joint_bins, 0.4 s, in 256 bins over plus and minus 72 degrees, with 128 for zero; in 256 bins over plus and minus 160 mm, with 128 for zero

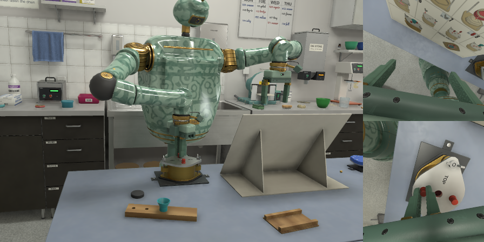R joints 71 43 -98 130 -149 100 133, 296 -151 88, 0 0 -100, 96 27 0, 11. L joints 114 56 -103 121 136 -107 97, 383 240 295, 0 0 -100, 0 -100 0, 110. Torso joints 425. Base. Camera 1243 -685 443, -85 48 -20, 49 87 4

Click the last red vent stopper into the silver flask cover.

128 128 129 129 129 129 128 59 128 128 128 128 128 128 128 255 129 128 128 128
